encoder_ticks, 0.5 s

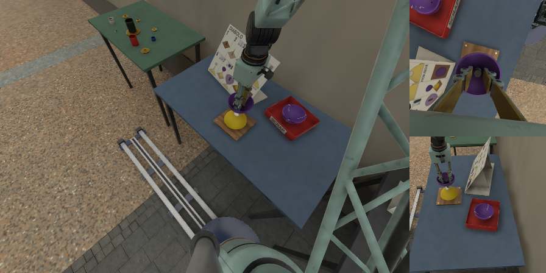R joints -48 35 113 0 32 -49, 502 516 164, 0 0 -100, -99 -11 0, 35. Torso joints 147. Camera 25 258 758, 33 35 -88, 73 -68 0
1508,2451,3330,2051,2412,1491,35,147

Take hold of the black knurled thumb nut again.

1507,2452,3329,2048,2414,954,35,147
